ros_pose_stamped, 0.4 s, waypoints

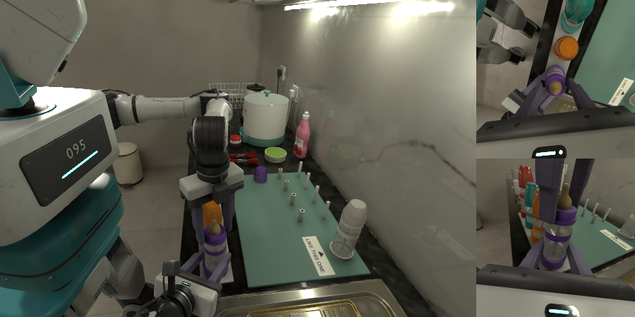R 405 35 57, 21 91 -35, 97 -23 1, 53. L 403 36 145, 0 0 -100, 74 67 0, 64. Base. Camera 498 -359 589, -9 85 -51, 99 12 3
right_pose: {position: {x: 0.4048, y: 0.0354, z: 0.0573}, orientation: {x: -0.644, y: -0.513, z: -0.447, w: 0.351}}
right_gripper: {position: 0.0530}
left_pose: {position: {x: 0.4034, y: 0.0357, z: 0.1450}, orientation: {x: -0.408, y: -0.913, z: 0.001, w: 0.000}}
left_gripper: {position: 0.0639}
base: {forward: 0.0000, left: 0.0000, turn_left: 0.000}

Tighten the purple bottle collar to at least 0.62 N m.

right_pose: {position: {x: 0.4036, y: 0.0363, z: 0.0563}, orientation: {x: -0.645, y: -0.515, z: -0.441, w: 0.353}}
right_gripper: {position: 0.0440}
left_pose: {position: {x: 0.4031, y: 0.0358, z: 0.1587}, orientation: {x: -0.413, y: -0.911, z: -0.002, w: -0.001}}
left_gripper: {position: 0.0697}
base: {forward: -0.0002, left: 0.0000, turn_left: 0.000}
